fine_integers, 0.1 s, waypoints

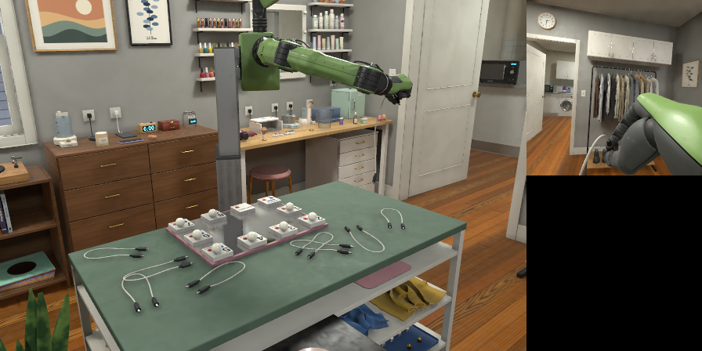R 451 -561 1242, 35 63 -69, 87 6 49, 1, tips 13 35 124, 16 58 125, 6 44 66, -10 42 58. Base. Camera -132 -1916 1415, 9 95 -29, 99 -10 -2
45121,-56094,124215,-17152,-21918,-11691,96,1251,3532,12374,1613,5807,12514,600,4449,6562,-1015,4201,5805,0,0,0

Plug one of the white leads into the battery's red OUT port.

45110,-56097,124219,-17174,-21954,-11668,0,1395,4001,12255,1652,5417,12375,689,4458,6438,-1017,4198,5763,1,0,-536
